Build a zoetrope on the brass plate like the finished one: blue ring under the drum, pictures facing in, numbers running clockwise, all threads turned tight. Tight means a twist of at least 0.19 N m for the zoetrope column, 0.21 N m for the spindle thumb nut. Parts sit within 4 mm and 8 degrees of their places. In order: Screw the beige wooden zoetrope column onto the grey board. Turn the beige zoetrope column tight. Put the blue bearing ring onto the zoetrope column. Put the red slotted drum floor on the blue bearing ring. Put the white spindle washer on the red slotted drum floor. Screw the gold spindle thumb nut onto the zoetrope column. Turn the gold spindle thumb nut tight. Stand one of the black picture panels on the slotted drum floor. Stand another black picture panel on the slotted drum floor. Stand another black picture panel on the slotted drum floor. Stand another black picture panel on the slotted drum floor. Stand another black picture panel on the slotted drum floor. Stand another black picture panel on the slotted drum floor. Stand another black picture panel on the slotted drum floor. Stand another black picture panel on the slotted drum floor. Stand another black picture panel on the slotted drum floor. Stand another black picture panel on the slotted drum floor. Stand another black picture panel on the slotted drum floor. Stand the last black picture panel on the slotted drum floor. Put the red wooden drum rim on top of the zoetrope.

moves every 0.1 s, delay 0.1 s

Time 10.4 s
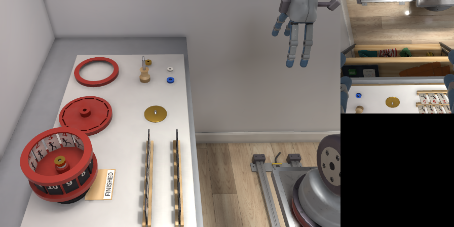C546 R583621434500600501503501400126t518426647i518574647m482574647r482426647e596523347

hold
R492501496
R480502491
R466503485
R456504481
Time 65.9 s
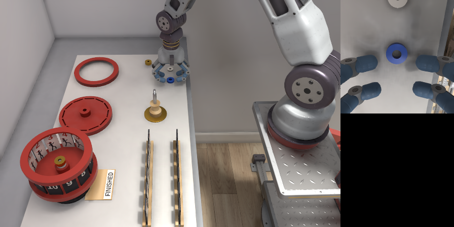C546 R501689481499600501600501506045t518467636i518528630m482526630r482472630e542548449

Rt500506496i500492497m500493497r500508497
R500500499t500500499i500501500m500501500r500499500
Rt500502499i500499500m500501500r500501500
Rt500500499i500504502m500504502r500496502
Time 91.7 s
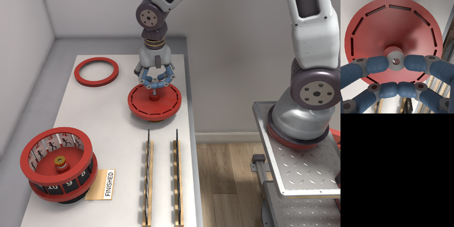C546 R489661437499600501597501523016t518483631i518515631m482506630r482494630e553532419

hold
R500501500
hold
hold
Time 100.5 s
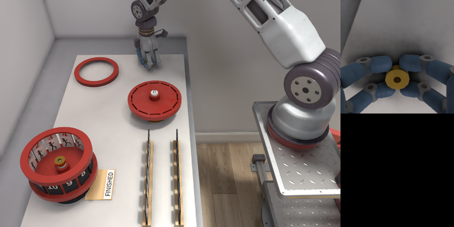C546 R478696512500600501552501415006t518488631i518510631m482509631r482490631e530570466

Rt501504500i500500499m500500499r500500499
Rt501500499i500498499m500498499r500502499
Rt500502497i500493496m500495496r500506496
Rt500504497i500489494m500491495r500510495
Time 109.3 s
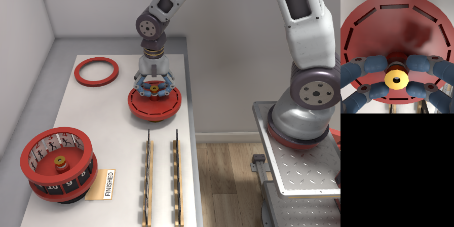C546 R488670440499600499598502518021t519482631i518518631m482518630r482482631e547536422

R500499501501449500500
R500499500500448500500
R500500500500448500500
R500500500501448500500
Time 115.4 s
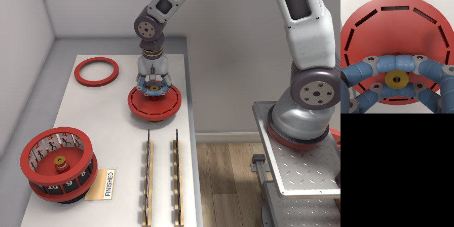C546 R488670440499600500401499514000t519495630i518503630m482505631r482496631e547536422

R500500500500552500500i500482486m500480486
R500501500500553500500t500511492i500483487m500482486r500518486
R500501500500553500500m500482487r500517487
R500500500500552500500i500484488
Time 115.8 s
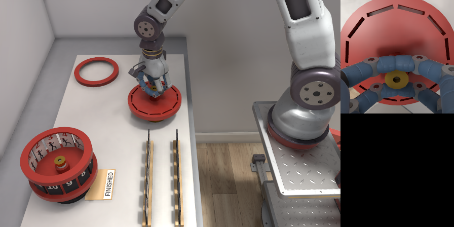C546 R488670440500600500440500580000t518495630i518503630m482505631r482496631e547536422

R500500500500552500500
R500500499500553501500t500510493i500485489m500483488
R500501499500553501500r500516488
R500501500500553500500i500486489
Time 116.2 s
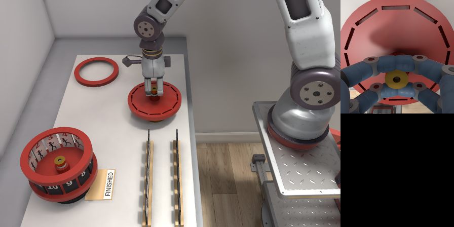C546 R488670440499600500513500599000t519495630i518503631m482505631r482496631e547536422

R500500500500552500500t500509494i500487490m500484490r500515490
R500500500500552500500m500484489r500515489
R500501500500552500500m500485490
R500501500500552500500t500508494i500488491m500486490r500513490
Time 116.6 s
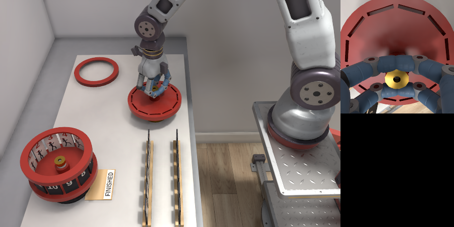C546 R488670440499600500579501561000t518495630i518503631m482505631r482496631e547536422

R500501500500550500500
R499501500500541500500t500509494i500487490m500485490r500514490
R499500500500529500500
R500500500500515500500
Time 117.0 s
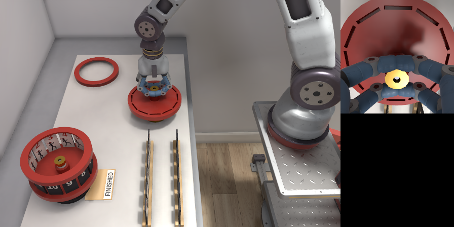C546 R488670440499600500600501500000t518495630i518503631m482505631r482496631e547536422

R500501500500505500500t500508494m500486490r500513490
Rt500507495i500489492m500487492r500512492
Rt500506496i500491493m500489493r500510493
Rt500507495i500490492m500488492r500511492
Rt500502497i500496495m500494495r500505495
Rt500493500i500507498m500505498r500494498
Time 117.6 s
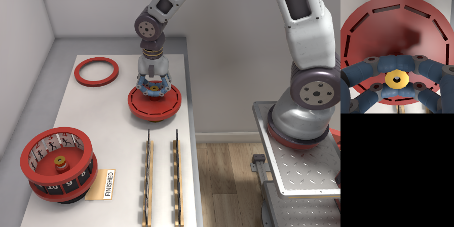C546 R488670440499600500600501491000t518495630i518503630m482505631r482496631e547536422

Rt500487501i500514500m500512500r500487500
Rt500487502i500515501m500513501r500486501
Rt500490501i500513501m500512501r500487501
Rt500497500i500505501m500505501r500494501
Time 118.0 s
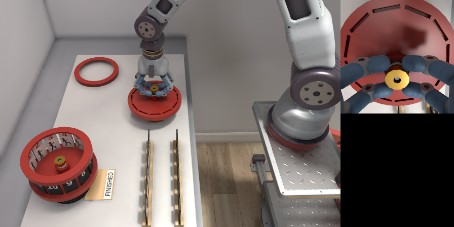C546 R488670440499600500600501492018t518482631i518517630m482516630r482483631e547536422

Rm500502500r500498500
R500500500500498500500r500501500
R500500500500487500500
R500500500500474500500
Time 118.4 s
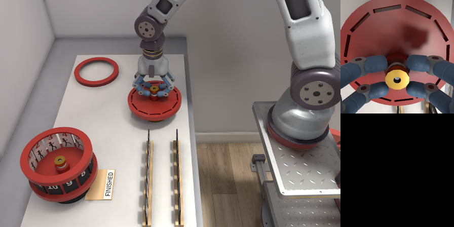C546 R488670440499600500600501499021t518482631i518519631m482518631r482481631e547536422

R500500500500461500500
R500500500500453500500
R500500500500449500500
R500500500500448500500
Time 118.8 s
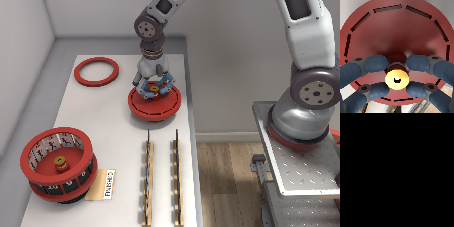C546 R488670440499600500580501561021t518482631i518519631m482518631r482482631e547536422

R500500500500447500500
R500500500500447500500
R500500500500448500500
R500500500500448500500
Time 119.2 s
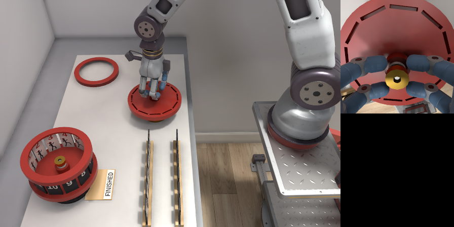C546 R488670440500600500514500599021t518482631i518519631m482518631r482482631e547536422

R500500500500448500500
R500500500500448500500
R500500500500448500500
R500500500500447500500
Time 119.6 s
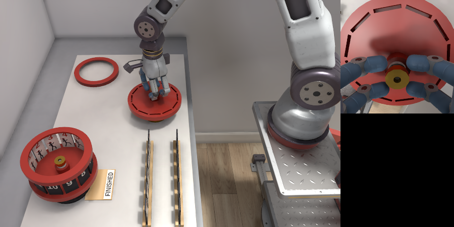C546 R488670440500600500441500580021t518482631i518519631m482518631r482482631e547536422

R500500500500447500500
R500500500500448500500
R500500500500448500500
R500500500500448500500
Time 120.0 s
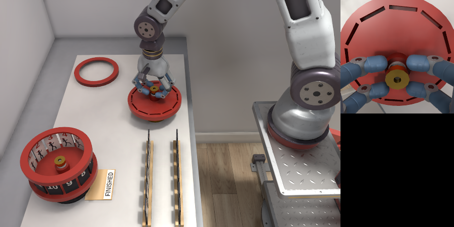C546 R488670440500600500401500515021t518482631i518519631m482518631r482482631e547536422

R500500500500448500500
R500500500500448500500
R500500500500448500500
R500500500500447500500
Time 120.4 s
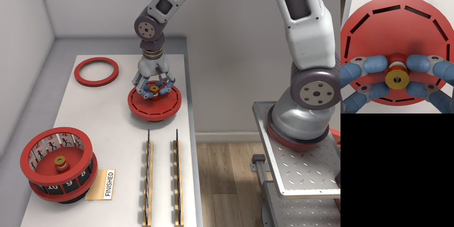C546 R488670440499600500419499442021t518482631i518519631m482518631r482482631e547536422

R500500500500447500500
R500500500500448500500
R500500500500448500500
R500500500500448500500
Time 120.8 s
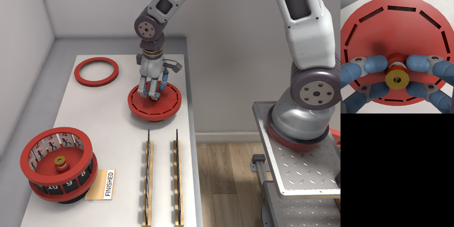C546 R488670440499600500484500401021t518482631i518519631m482518631r482482631e547536422

R500500500500448500500
R500500500501448500500
R500500500501448500500
R500500500500450500500
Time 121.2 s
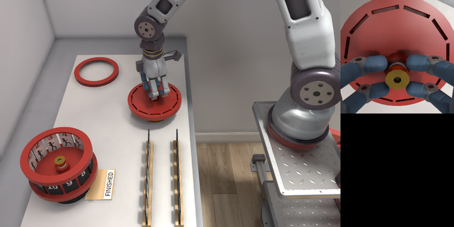C546 R488670440499600500557501418021t518482631i518519631m482518631r482482631e547536422

R500500500500459500500
R500500500500471500500
R500500500500485500500
R500500500500495500500
